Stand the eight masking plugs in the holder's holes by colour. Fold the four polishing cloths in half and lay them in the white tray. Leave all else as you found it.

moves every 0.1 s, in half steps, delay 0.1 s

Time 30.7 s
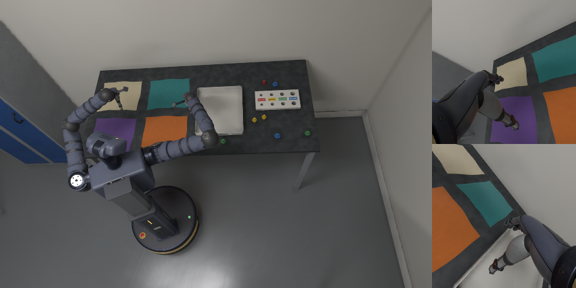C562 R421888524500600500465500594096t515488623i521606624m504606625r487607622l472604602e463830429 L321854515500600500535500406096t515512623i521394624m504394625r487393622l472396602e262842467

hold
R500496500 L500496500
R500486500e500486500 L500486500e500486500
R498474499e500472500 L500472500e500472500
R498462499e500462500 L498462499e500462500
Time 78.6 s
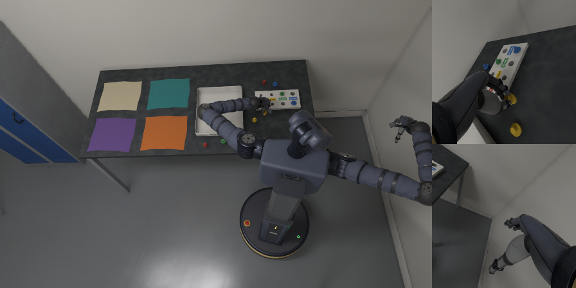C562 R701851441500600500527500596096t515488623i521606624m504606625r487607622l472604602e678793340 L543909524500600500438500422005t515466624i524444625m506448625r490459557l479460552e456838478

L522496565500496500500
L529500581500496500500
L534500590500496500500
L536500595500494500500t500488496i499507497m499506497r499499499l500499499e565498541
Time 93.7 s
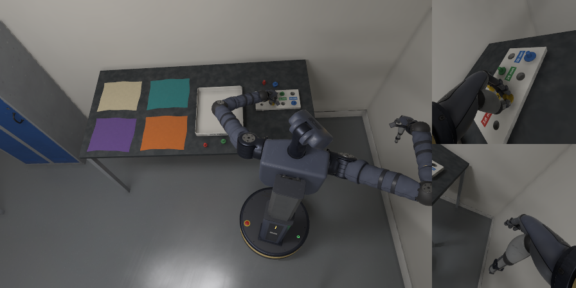C562 R701851441500600500527500596096t515488623i521606624m504606625r487607622l472604602e678793340 L557923545505600502440505420011t514466625i525440627m507439625r490457556l478458551e474849487

Lt501515500i499486499m500485500r500503503l501503503
Li499489499r500502506l501502505
Li499493499m500494500r500501504
Ll500500502
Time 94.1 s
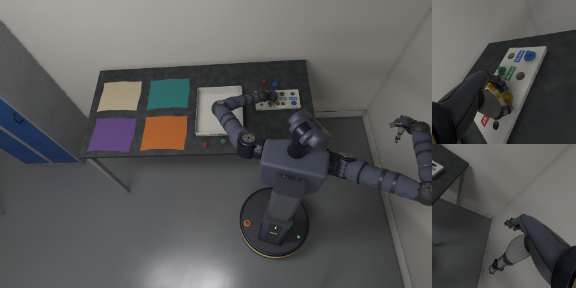C562 R701851441500600500527500596096t515488623i521606624m504606625r487607622l472604602e678793340 L557923545505600503440505420039t515480625i524426626m507425625r490460561l479461555e474849487

Lr500500502l500500502
Lr500500502
Lr500500502
Lr500500502l500500502
Lr500500502
Lr500500502
Ll501500501
L500494500r500500501e500490503
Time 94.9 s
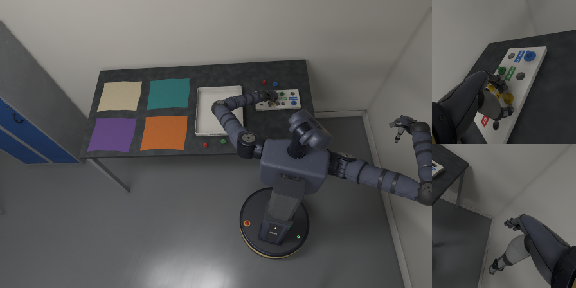C562 R701851441500600500527500596096t515488623i521606624m504606625r487607622l472604602e678793340 L557922545505600503440505420040t515481625i524425625m507426625r490460565l478461559e474848487

L500484500
L498474499
L498468499
L489468491
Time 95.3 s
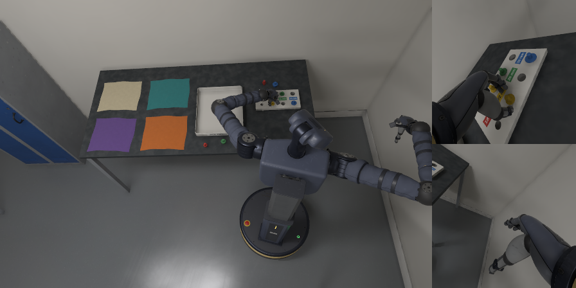C562 R701851441500600500527500596096t515488623i521606624m504606625r487607622l472604602e678792340 L557918545505600503440505420040t515481625i524425625m507426625r490460566l479461559e472845488

L471472476498496499500
L453480466500494500500
L446492458499492502500
L443498456499492502500
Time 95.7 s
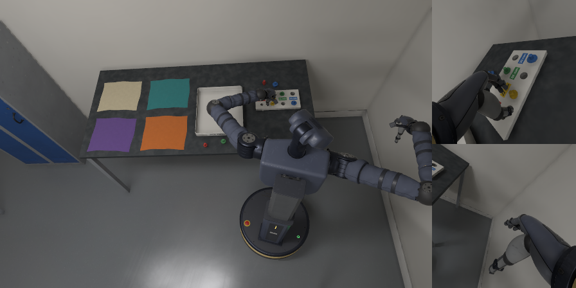C562 R701851441500600500527500596096t515488623i521606624m504606625r487607622l472604602e678793340 L550913539505600503443505418040t515481625i524425625m507426625r490460566l479461559e463843482

L442500454499492502500
L439500452499492502500
L434502448499492502500e446482453
L431502446497492500500
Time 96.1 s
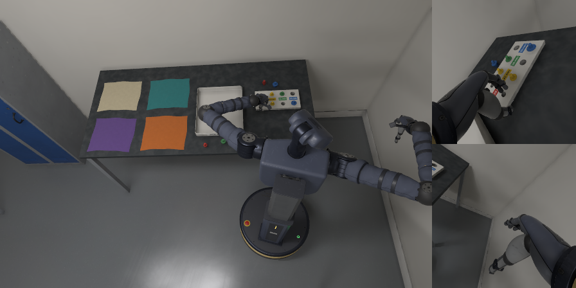C562 R701851441500600500527500596096t515488623i521606624m504606625r487607622l472604602e678793340 L535913527504600503449504414040t515481625i524425625m507426625r490460566l479461559e451841472

L429500444497492500500
L429502441499492502500
L428500443499492502500
L426500442499492502500
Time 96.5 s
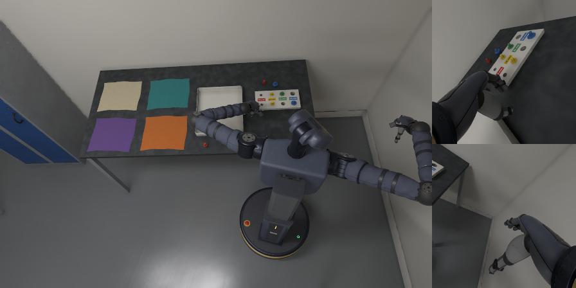C562 R701851441500600500527500596096t515488623i521606624m504606625r487607622l472604602e678793340 L521913516503600502454503411040t515481625i524425625m507426625r490460566l479461559e439836458

L426502442499492502500
L426502442499492502500
L428502443499492502500
L429502444499492502500
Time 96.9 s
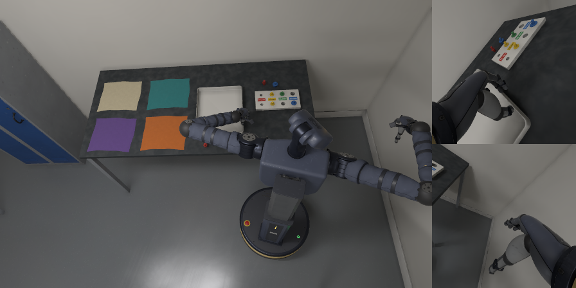C562 R701851441500600500527500596096t515488623i521606624m504606625r487607622l472604602e678793340 L505913503502600502460503409040t515481625i524425625m507426625r490460566l479461559e431829441

L431502446497490500500
L434502448497490500500
L437502451499492502500e490468427
L440502453499492502500
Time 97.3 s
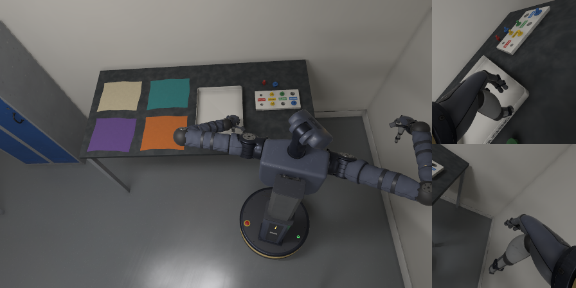C562 R701851441500600500527500596096t515488623i521606624m504606625r487607622l472604602e678793340 L488914490501600501467501406040t515481625i524425625m507426625r490460566l479461559e428820425

L445502457499492502500
L448506460499492502500
L451512462499494502500
L460518470499494502500
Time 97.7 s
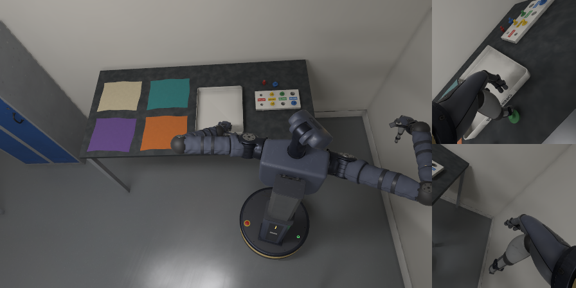C562 R701851441500600500527500596096t515488623i521606624m504606625r487607622l472604602e678793340 L477915481500600501472501404040t515481625i524425625m507426625r490460566l479461559e428815413

L473528480
L485532490
L494530495
L498524499
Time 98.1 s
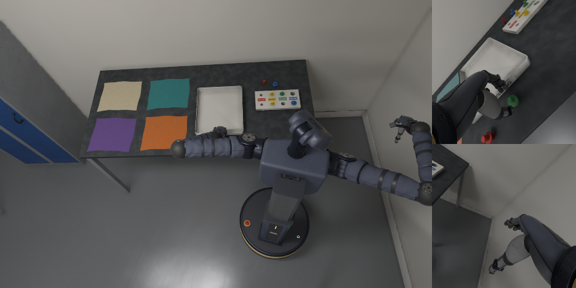C562 R701851441500600500527500596096t515488623i521606624m504606625r487607622l472604602e678793340 L473921478500600500474500404040t515481625i524425625m507426625r490460566l479461559e428818410

L500518500
L502510501500498500500
hold
hold
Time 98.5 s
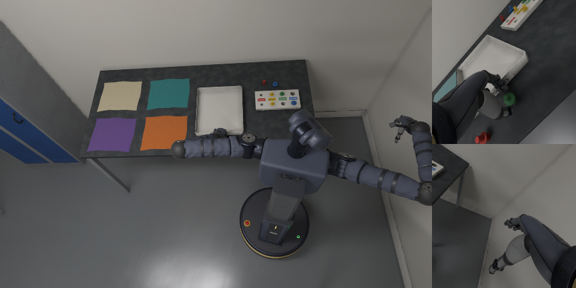C562 R701851441500600500527500596096t515488623i521606624m504606625r487607622l472604602e678793340 L473924478500600500474500403040t515481625i524425625m507426625r490460566l479461559e427821411

hold
Lt500494500i500505500m500505500
hold
Lt500494500i500505500m500505500
Lt500494500i500505500m500505500
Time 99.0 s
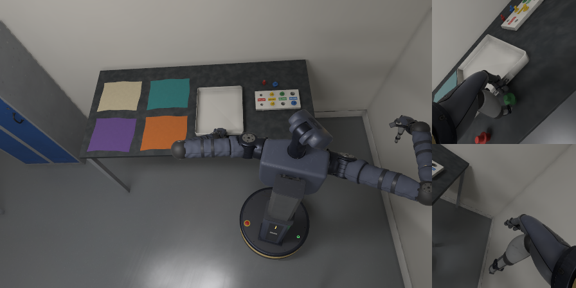C562 R701851441500600500527500596096t515488623i521606624m504606625r487607622l472604602e678793340 L473924478500600500474500403030t515475625i524430625m507431625r490460566l479461559e427821411

Lt500495500i500505500m500505500
Lt500495500i500505500m500505500
Lt500495500i500505500m500505500
Lt500494500i500505500m500505500
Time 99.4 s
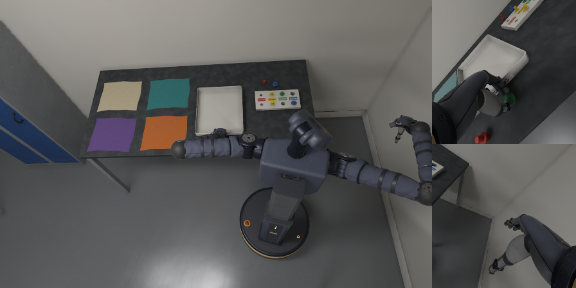C562 R701851441500600500527500596096t515488623i521606624m504606625r487607622l472604602e678793340 L473924478500600500474500403018t515469625i524436626m507437625r490460566l479461559e427820411

Lt500494500i500505500m500505500
Lt500494500i500506500m500505500
Lt500494500i500506500m500505500
Lt500499499i500504500m500501500
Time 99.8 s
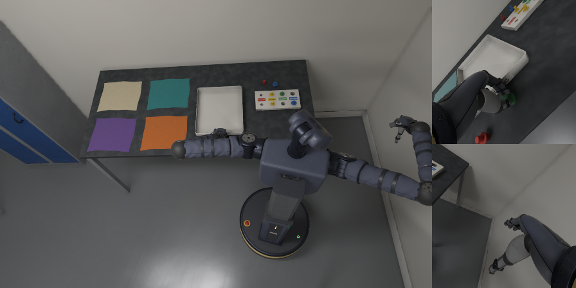C562 R701851441500600500527500596096t515488623i521606624m504606625r487607622l472604602e678793340 L473924478500600500474500403007t515465626i524442626m507442626r490460566l479461559e427820411

Lt501492497i499503499m499502499
Lt501486495i499504498m499504498r500500497l500500498
Lt502482494i498506497m499506497
Lt501489497i499505498m500504498r500500497l501500497
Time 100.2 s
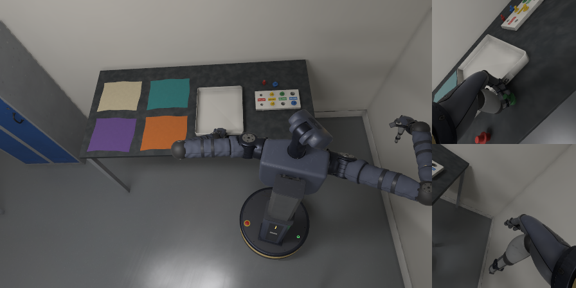C562 R701851441500600500527500596096t515488623i521606624m504606625r487607622l472604602e678793340 L473924478500600500474500403005t515462624i524441626m506442625r490460563l479461558e427820411

Li499506498m500505498r500500497l501499497
L500496500
L500490500r500500497l500500498
L498482499t501489496i498507497r500500497l500500498
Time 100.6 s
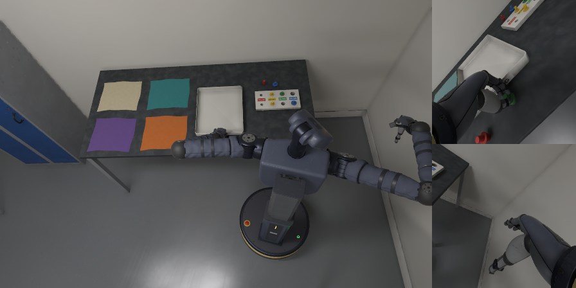C562 R701851441500600500527500596096t515488623i521606624m504606625r487607622l472604602e678793340 L473923478500600500474500403005t515462625i524442626m506442625r490460561l479460555e428820411

L500472500m500505497l500500498
L503462500t502489496r500499497l500499498
L506450502500502500500t502488496l500499498
L511446506
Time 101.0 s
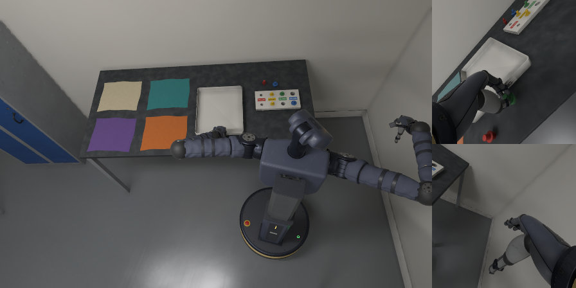C562 R701851441500600500527500596096t515488623i521606624m504606625r487607622l472604602e678793340 L473915478500600500474500403005t515463624i524442625m506443625r490459557l479459552e429813409

L515452510r499499499l500499499
L520468514500502500500
L526486519500506500500t501487496m500505498r500499499
L535496524500508500500
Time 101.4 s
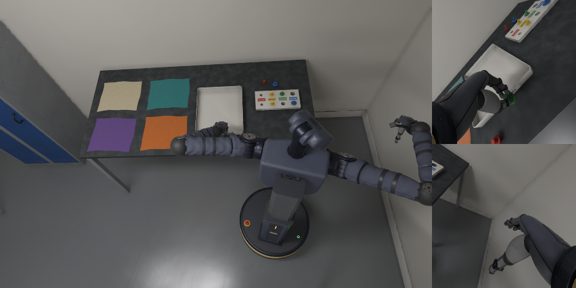C562 R701851441500600500527500596096t515488623i521606624m504606625r487607622l472604602e678793340 L478907482500600500471500404005t515462624i524442625m506443625r490458556l478458551e429808411

L542500527500508500500i499508498r500499499
L551500532500508500500t502487495
L559500538500508500500i498508497m500506497
L565500543500508500500t502486495i498508497
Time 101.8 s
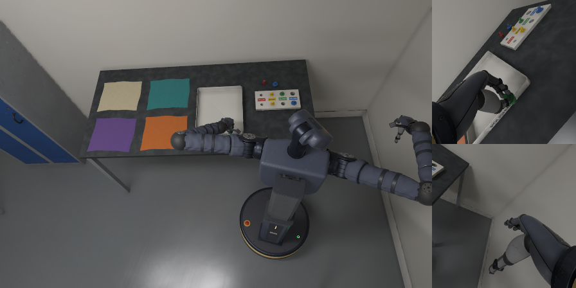C562 R701851441500600500527500596096t515488623i521606624m504606625r487607622l472604602e678793340 L490907489500600500465500406005t515462624i524442625m507443625r490457556l478458551e428815423

L570500547500508500500
L576500550500508500500
L580500553500508500500
L585500554500508500500
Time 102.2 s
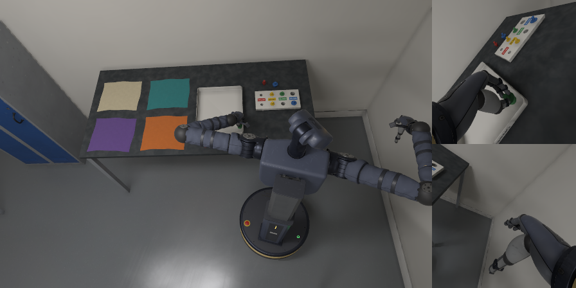C562 R701851441500600500527500596096t515488623i521606624m504606625r487607622l472604602e678793340 L505908499500600500460500408005t515462624i524442625m507443625r490457556l478458551e431827440

L588498557501508498500
L589498558503508500500
L591498559502508501500e555548590
L592500558500508500500
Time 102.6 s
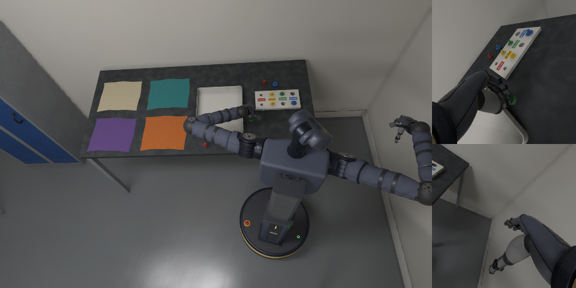C562 R701851441500600500527500596096t515488623i521606624m504606625r487607622l472604602e678792340 L524908512500600500454500411005t515462624i524442625m507443625r490457556l478458551e441840460

L589500558500508500500
L586500556500508500500
L586498556503508500500
L583498553503508500500
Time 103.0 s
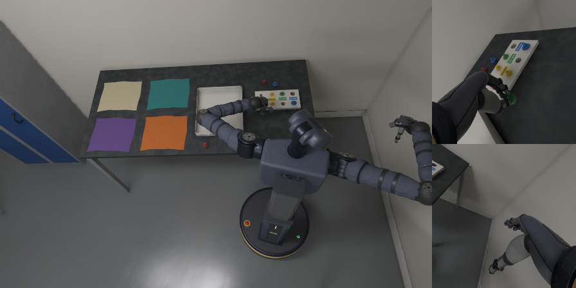C562 R701851441500600500527500596096t515488623i521606624m504606625r487607622l472604602e678792340 L544908525500600500449500414005t515462624i524442625m507443625r490457556l478458551e456847476

L580498551501506498500e573512553
L574500548501506498500
L567500545500508500500
L561498540500508500500
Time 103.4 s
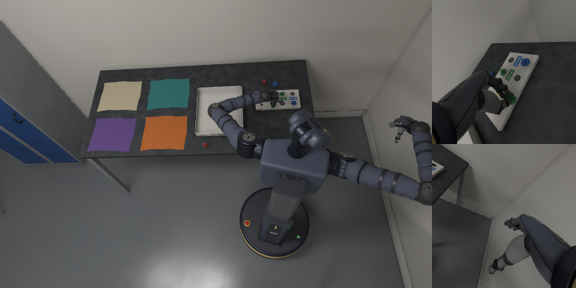C562 R701851441500600500527500596096t515488623i521606624m504606625r487607622l472604602e678792340 L560908535500600499444499417005t515462624i524442625m507443625r490457556l478458551e472850486

L556498536501508498500
L547498531503508500500
L538498526503508500500
L530506520501506498500
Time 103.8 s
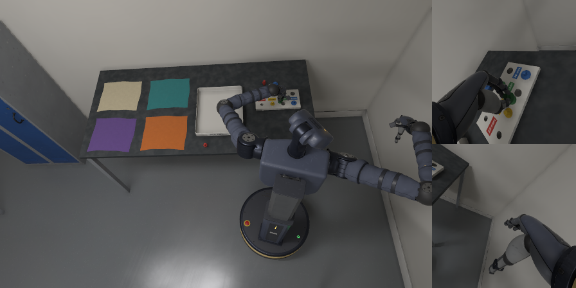C562 R701851441500600500527500596096t515488623i521606624m504606625r487607622l472604602e678792340 L571907542500600500439500421005t515462624i524442625m507443625r490457556l478458551e483850491

L524516515501504498500
L517524511500502500500
L512528507500502500500
L507524504
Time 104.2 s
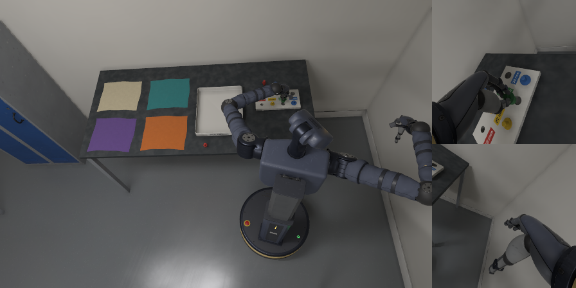C562 R701851441500600500527500596096t515488623i521606624m504606625r487607622l472604602e678792340 L575912545500600500437500422005t515462624i524442625m507443625r490457556l478458551e488853492

L502518501
L500510500
hold
hold
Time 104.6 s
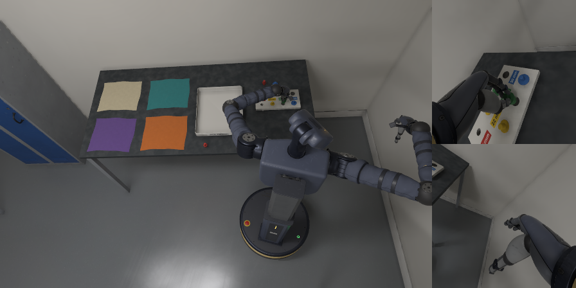C562 R701851441500600500527500596096t515488623i521606624m504606625r487607622l472604602e678792340 L576915545500600500437500422005t515462624i524442625m507443625r490457556l478458551e489854491

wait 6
L498502499501500498500
L497506497503500497500
L497508497504500495500
L497508497504500495500
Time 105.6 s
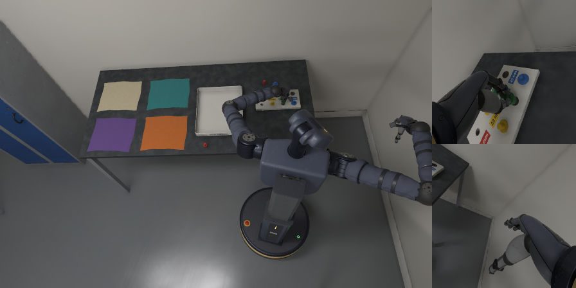C562 R701851441500600500527500596096t515488623i521606624m504606625r487607622l472604602e678792340 L575916545502600502437503422005t515462624i524442625m507443625r490457556l478458551e487855490

L497508497504500495500
L497510497504500495500e491500498
L498510499e496500499
L500508500t501487496i498509497
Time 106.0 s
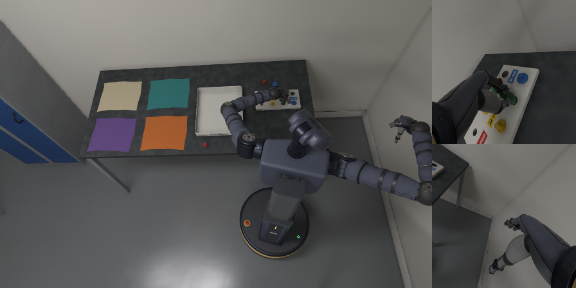C562 R701851441500600500527500596096t515488623i521606624m504606625r487607622l472604602e678793340 L575918545505600504437506422005t515462624i524442625m507443625r490457556l478458551e486856490

L500510500
L500510500
L500510500
L500510500
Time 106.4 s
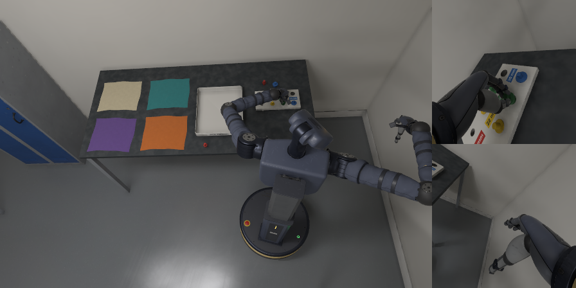C562 R701851441500600500527500596096t515488623i521606624m504606625r487607622l472604602e678793340 L575920545505600504437506422005t515463624i524442625m507443625r490457556l478458551e486857489

L498512499
L498512499
L500510500
L500506500
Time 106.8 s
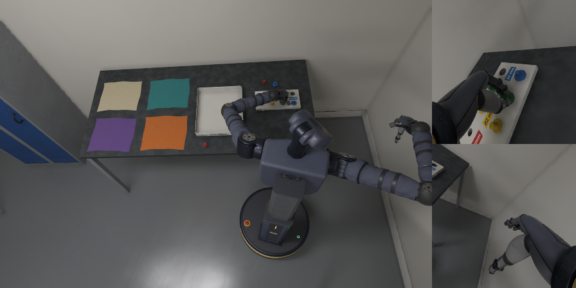C562 R701851441500600500527500596096t515488623i521606624m504606625r487607622l472604602e678793340 L575922545505600504437507422005t515463624i524443625m507443625r490457556l478458551e486858489

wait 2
L500504500t501490497i498506498m499504499
Lt500496499i499502499m500501499
Lt500501500i500499500m500499500
Lt500502500i500498500m501498500
Lt500503500i500497500m500497500
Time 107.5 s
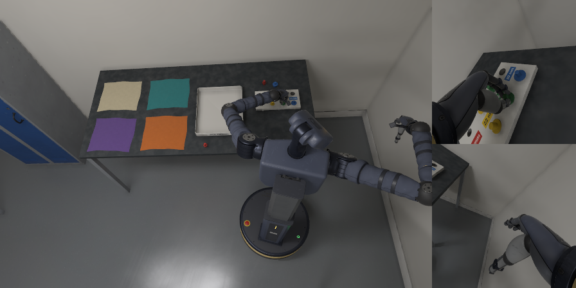C562 R701851441500600500527500596096t515488623i521606624m504606625r487607622l472604602e678793340 L575922545505600504437507422008t515464625i524441626m506442625r490457556l478458551e487858489

Lt500504500i500496500m500495500
Lt500513500i500488500m500486500r500500503l500501501
Lt500515500i500487500m500486501r500501504l501502505
Lr500502507l500501504
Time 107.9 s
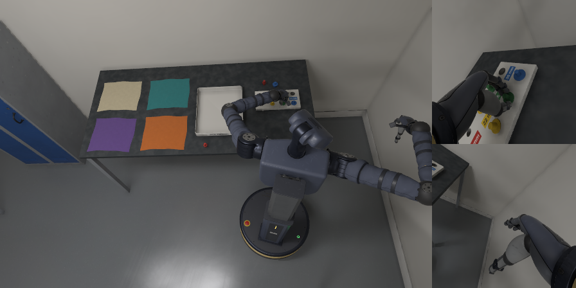C562 R701851441500600500527500596096t515488623i521606624m504606625r487607622l472604602e678793340 L575923545505600504437506422035t514477625i524428626m507427625r490458559l479460554e487859489

L500500500r500501504l500501503
Lr500500504l500500502
Lr500500502
Lr500500502l501500502
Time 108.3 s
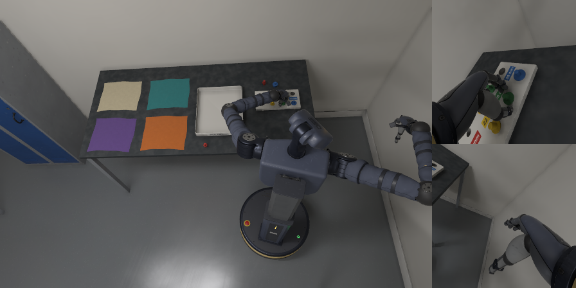C562 R701851441500600500527500596096t515488623i521606624m504606625r487607622l472604602e678793340 L575923545505600504437506422040t514481625i524426626m507425626r490459564l478460557e487859489

Lr500500502
Lr500500502l500500502
hold
Lr500501501
L500498500
L500490500l501501501
L500480500
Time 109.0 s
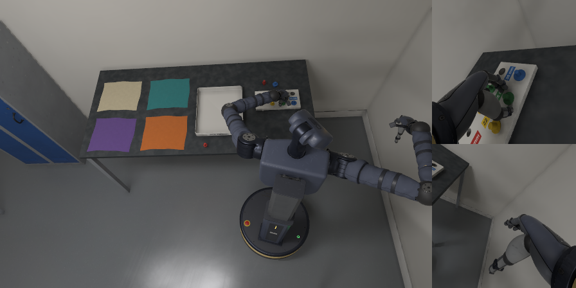C562 R701851441500600500527500596096t515488623i521606624m504606625r487607622l472604602e678793340 L575921545505600504437506422041t514481625i524426626m507425626r490460566l479461559e486858489

L498470499
L494466498
L478468489500496500500
L458472478499492502500
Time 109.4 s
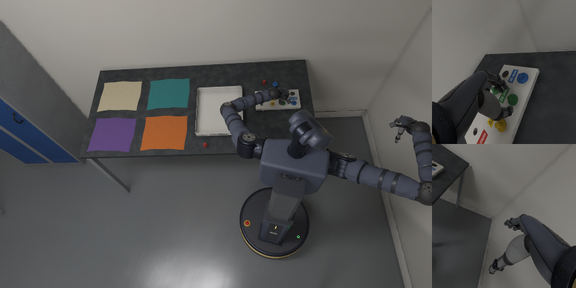C562 R701851441500600500527500596096t515488623i521606624m504606625r487607622l472604602e678793340 L573915544505600504438507422041t514481625i524426626m507425626r490460566l479461560e483856489

L447484470497490500500
L445494470498490499500
L440500469500490500500
L438502465499490502500e445488473
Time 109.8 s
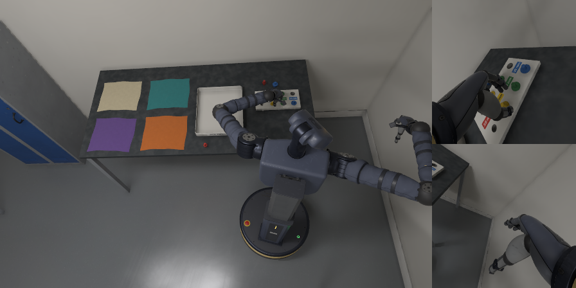C562 R701851441500600500527500596096t515488623i521606624m504606625r487607622l472604602e678793340 L561913537505600504445506417041t514481625i524426626m507425626r490460566l479461560e471855484

L437500463499488502500
L432500462499488502500
L428502461497488500500
L427500460497490500500
